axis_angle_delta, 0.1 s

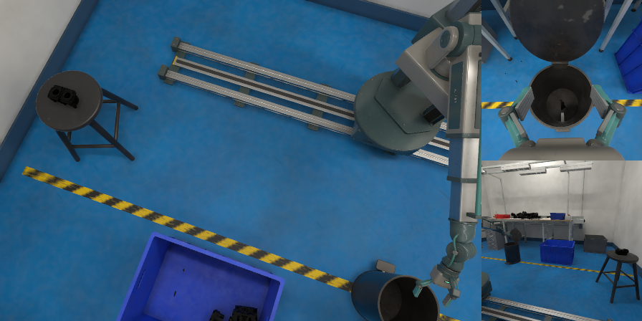R 585 643 502, 64 48 -60, 60 -80 0, 96. Base. Camera 1042 115 1807, -14 -22 -97, -82 57 -1

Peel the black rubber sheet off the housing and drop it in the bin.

position: -1.6 -1.9 2.2; rotation: 0.59 -0.81 0.02 0.8
base: 0.0 0.0 0.0
